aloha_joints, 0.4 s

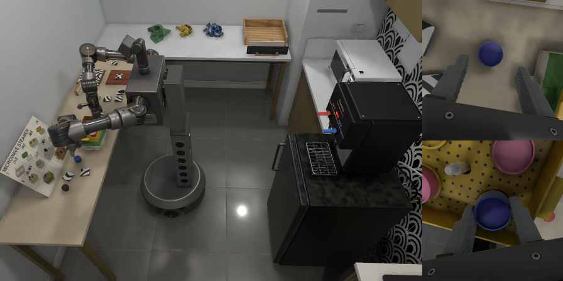R joints 103 -5 -107 108 -67 -2 -7, 430 36 129, 12 7 -99, 47 -88 0, 41. L joints 106 39 -125 119 -56 -18 -21, 512 269 100, 30 -3 -95, -12 -99 0, 58. Torso joints 754. Base. Camera -354 1400 1522, 1 -65 -76, -100 -2 0
[1.842, 0.674, -2.186, 2.081, -0.977, -0.306, -0.371, 0.53, 1.793, -0.081, -1.876, 1.877, -1.177, -0.027, -0.119, 0.37, 0.754, 0.000, 0.000, 0.000]

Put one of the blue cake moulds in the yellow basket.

[1.841, 0.674, -2.186, 2.079, -0.976, -0.305, -0.373, 0.53, 1.768, -0.084, -1.893, 1.867, -1.169, -0.051, -0.129, 0.34, 0.754, 0.000, 0.000, 0.000]
